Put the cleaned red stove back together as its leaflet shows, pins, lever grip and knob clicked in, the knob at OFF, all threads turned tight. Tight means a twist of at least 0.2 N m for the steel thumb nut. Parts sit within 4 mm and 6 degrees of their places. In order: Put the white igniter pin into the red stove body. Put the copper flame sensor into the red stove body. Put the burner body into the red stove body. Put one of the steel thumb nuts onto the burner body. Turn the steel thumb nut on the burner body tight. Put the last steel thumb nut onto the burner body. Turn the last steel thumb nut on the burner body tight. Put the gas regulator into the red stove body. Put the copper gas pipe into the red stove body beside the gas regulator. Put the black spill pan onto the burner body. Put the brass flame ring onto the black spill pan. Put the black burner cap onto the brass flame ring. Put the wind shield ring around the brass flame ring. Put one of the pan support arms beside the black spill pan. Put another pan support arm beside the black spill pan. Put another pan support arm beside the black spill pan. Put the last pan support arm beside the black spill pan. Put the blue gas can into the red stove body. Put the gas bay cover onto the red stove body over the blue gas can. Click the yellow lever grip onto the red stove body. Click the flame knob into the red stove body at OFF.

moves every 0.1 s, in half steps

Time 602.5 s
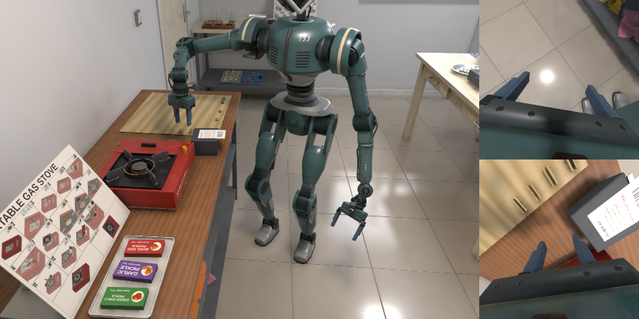C532 R438678612500600499587499450051e437615688 L614790557458584466438501579110e634675607

R487510608500524500500
R487510608502524500500
R487510608502524499500
R486508608500524498500
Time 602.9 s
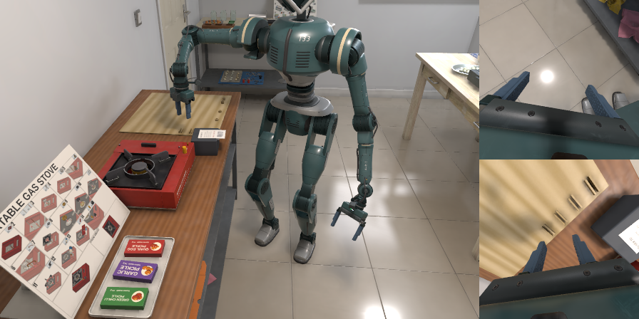C532 R435680635500600500577500436051e442605708 L614790557458584466438501579110e634675607

R486508608500524500500
R488508606500524500500
R488510606500524500500e551446560
R487510608500524500500
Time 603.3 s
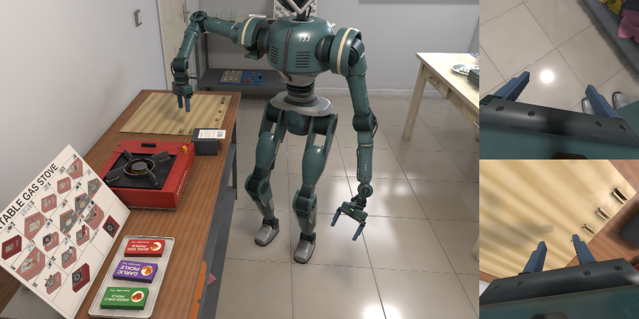C532 R432682658500600499564499423051e452592722 L614790557458584466438501579110e634675607

R487510608500524500500
R489508609502524500500
R489508609502524500500
R488508606500524500500
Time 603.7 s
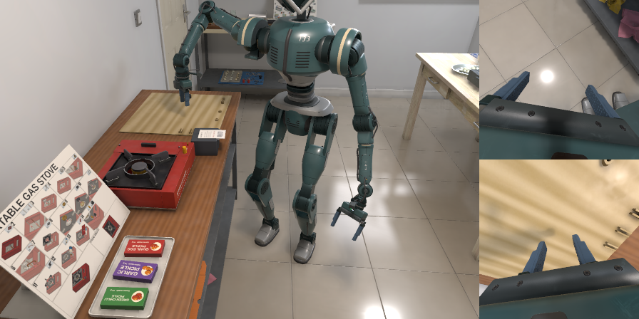C532 R430684680500600500549500413051e463582730 L614790557458584466438501579110e634675607

R488510606500524500500e541478525
R489510609500524500500e541482525
R489510609500524500500e536488521
R489508609502524500500e531494518
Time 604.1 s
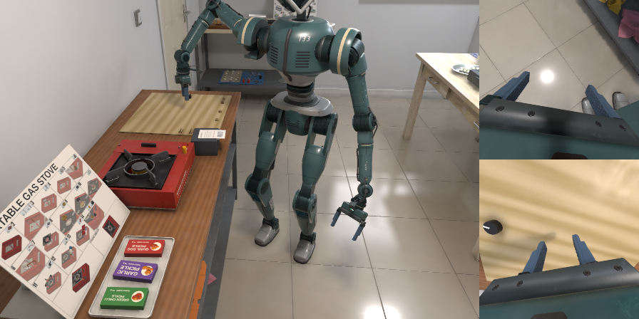C532 R427686703500600499533499406051e471578735 L614790557458584466438501579110e634675607

R490508607502524500500
R492510607500524500500
R492510607500524500500
R492510605500524498500
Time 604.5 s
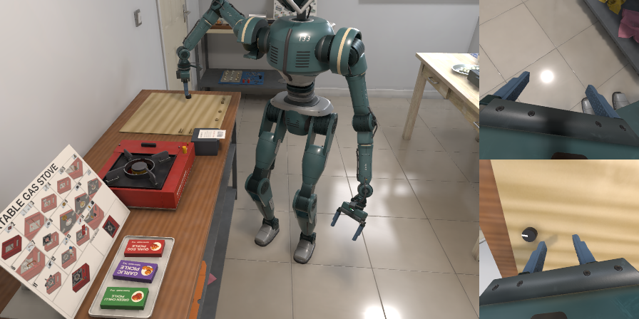C532 R425688726499600499516500401051e477579739 L614790557458584466438501579110e633675607

R493508595500522498500
R494506575502518500500
R498504543502510500500
hold
